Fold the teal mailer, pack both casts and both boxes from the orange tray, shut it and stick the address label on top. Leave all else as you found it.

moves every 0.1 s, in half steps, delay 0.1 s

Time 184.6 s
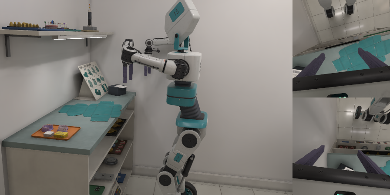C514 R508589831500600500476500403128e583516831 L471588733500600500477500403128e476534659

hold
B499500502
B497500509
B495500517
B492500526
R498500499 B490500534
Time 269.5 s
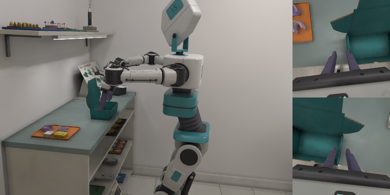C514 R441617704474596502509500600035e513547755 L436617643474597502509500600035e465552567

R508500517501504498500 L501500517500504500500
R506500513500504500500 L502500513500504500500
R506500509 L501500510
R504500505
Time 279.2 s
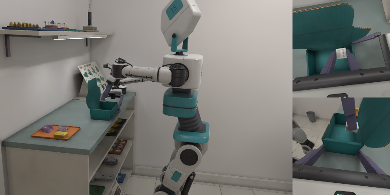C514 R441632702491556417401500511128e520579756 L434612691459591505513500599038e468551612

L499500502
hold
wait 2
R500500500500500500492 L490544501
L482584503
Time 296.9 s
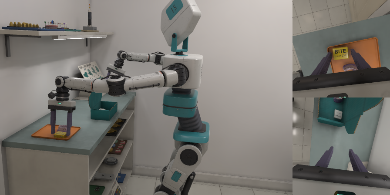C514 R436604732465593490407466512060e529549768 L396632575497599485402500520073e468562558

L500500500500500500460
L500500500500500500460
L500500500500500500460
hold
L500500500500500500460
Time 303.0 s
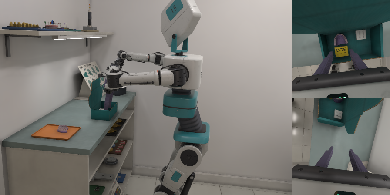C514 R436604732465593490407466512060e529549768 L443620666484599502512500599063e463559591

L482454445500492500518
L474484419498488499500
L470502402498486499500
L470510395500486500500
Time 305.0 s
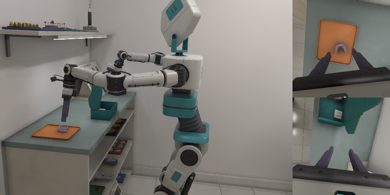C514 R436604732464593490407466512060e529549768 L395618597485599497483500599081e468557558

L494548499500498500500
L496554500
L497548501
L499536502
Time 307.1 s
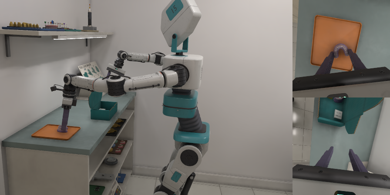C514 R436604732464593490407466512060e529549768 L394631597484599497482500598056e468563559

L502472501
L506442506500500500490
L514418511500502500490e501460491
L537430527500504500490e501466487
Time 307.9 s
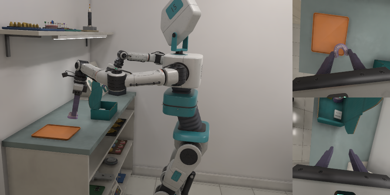C514 R436604732464593490407466512060e529548768 L409613608483599498487500599054e469555554

L588496567499506497500
L582494573501506498500
L570496580501508498500
L553498593501510498500
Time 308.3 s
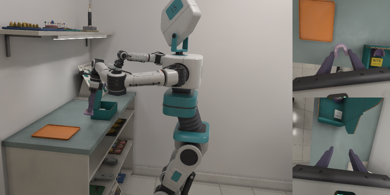C514 R436604732465593490407466512060e529549768 L427612623483599498491500600054e469556555

L538502603501510498500
L531500608501510498500
L527500610500510500500
L525500609500510500500
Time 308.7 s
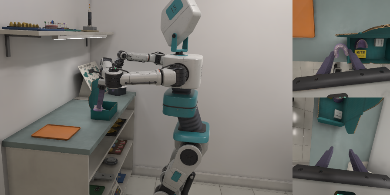C514 R436604732465593490407466512060e529549768 L436612646485599499499500600054e464556571

L526500607502510501500
L528498608502512501500
L528500608502512501500
L528500608502510501500
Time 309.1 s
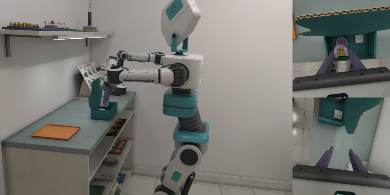C514 R436604732465593490407466512060e529549768 L442612670485599500507501600054e463555593

L526500600502510501500
L515500563
hold
hold
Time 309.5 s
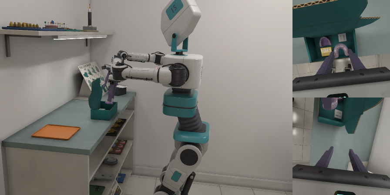C514 R436604732465593490407466512060e529549768 L446613687485599501512501599054e468554612

hold
hold
hold
L502542501
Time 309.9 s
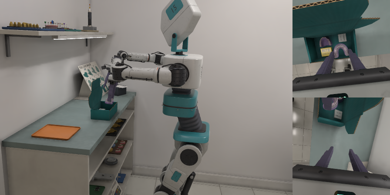C514 R436604732465593490407466512060e529549768 L446613686485599502512500599054e468554611

L501582503
L501584503
L500560500
L501540498
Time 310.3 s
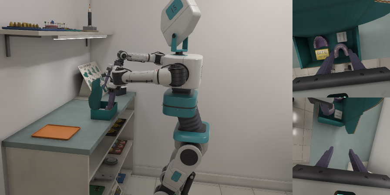C514 R436604732465593490407466512060e529549768 L446626687485599501512500599054e468560612

L500526500502500501511
L500514500
L500514500500500500500
hold
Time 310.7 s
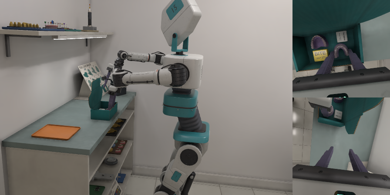C514 R436604732464593490407465512060e529549768 L446631687484599502512500599058e469563611

hold
hold
hold
hold
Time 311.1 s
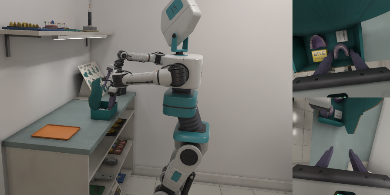C514 R436604732465593490407466512060e529549768 L446632687484599502512500599065e469564611

L500468500
L500434500
L499414497
L498410492498502499500
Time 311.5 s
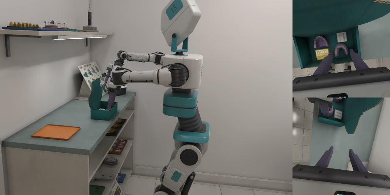C514 R436604732465593490407466512060e529549768 L446623687484599502512500599065e468560611

L493424473497506501500
L489446449499510502495
L485470425499514502500
L481488409496518502500
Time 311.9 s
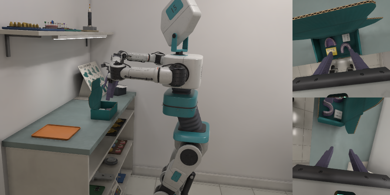C514 R436604732464593490407466512060e529549768 L445609681483599502517501599065e466552605

L480498401495520504500
L481500400495520504500
L481500400495520501500
L479498403495522501500
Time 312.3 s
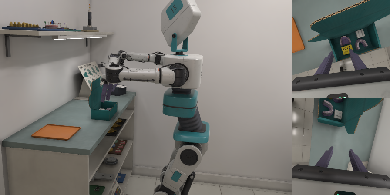C514 R436604732465593490407466512060e529549768 L440607660480598503531503595060e463552584

L475496414497524505500
L472496427498526508500
L468496441499528509500
L464494452501532510500
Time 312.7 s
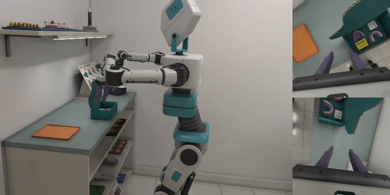C514 R436604732465593490407466512060e529549768 L435606641477597505547507588060e465552565

L462494458503532511500
L462494458502532513500
L463494457502534513500
L466494460500538512500
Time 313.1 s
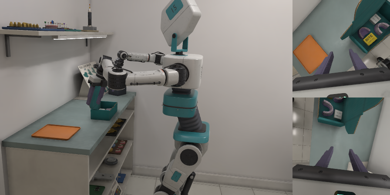C514 R436604732465593490407466512060e529549768 L426605630470594513569512572060e470553552

L480496476487560513500
L494498491472586518500
L500500500467598520500
L500500500468594518500
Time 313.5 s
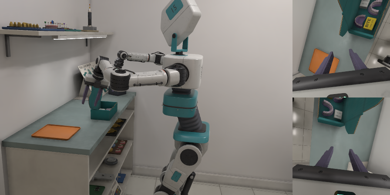C514 R436604732465593490407466512060e529549768 L422604626468593518593527526060e473553545

L498500499479560511500
hold
hold
hold
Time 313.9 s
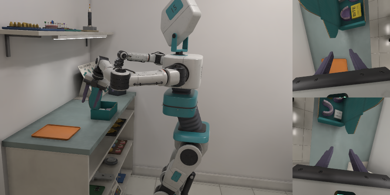C514 R436604732465593490407466512060e529549768 L422604625468593518593534488060e474552545

R485494482503502488480 L491494523493498489480
R471488463507502476500 L483488543487498478500
R464486455509500470500 L481486554485498475500
R473486453508502472500 L485486552486498477500
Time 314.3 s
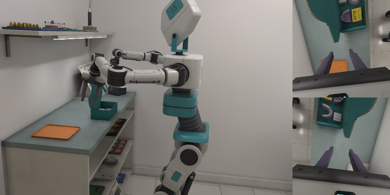C514 R432603727476597493403476511060e520547762 L420603632478597512597523487057e469550554

R481486446508502479500 L494488555488498481500
R488494443506500483500 L502494558490498485500
R490498440505500484500 L506498560491498488500
R493500442507502485460 L508500556491498488460
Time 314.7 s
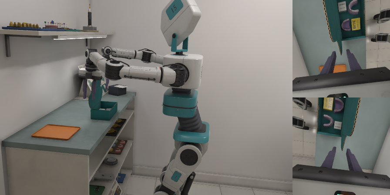C514 R428601715493600498401493511040e504543744 L419601644493600503599507488040e463546576

R497500463 L506500536
R500500488501500498500
hold
R500500500 L500500500500500500500
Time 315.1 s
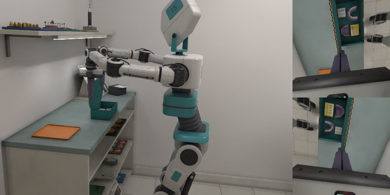C514 R427601709498600501401498512002e499542735 L420601650498600500599502488002e463545589

hold
hold
hold
R508500498499522509500 L510500499504480509500
R518502497499546518500 L520502498506454518500
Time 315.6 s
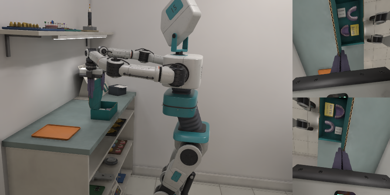C514 R427601709498600501401498512002e499542735 L420601650498600500599502488002e463545589

R529504494495570523500 L528504501511428521500
R531506491488590523500 L530506504516410519500
R527506486483602520500 L530506509521400515500e501500475
R522506483479604515500 L526508511524396510500
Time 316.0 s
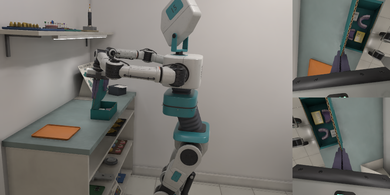C514 R433602708482598502420484558002e507542748 L425601650482598502591516537002e463546579

R514506481475604510500 L519506514527396505500
R510504480474602508500 L516506517527398502500
R504502482475590506500 L510504518525410501500
R501502487480574506500 L508504514522428502500
